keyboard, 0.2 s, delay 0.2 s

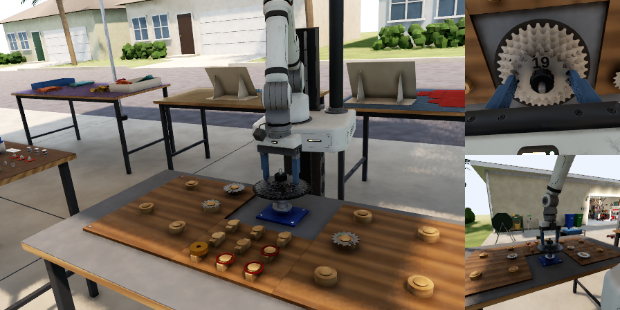R 98 405 985, 0 100 0, -83 0 55, 79. Base. Camera 514, -3 32 95, 100 9 0

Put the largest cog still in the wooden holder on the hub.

> z15
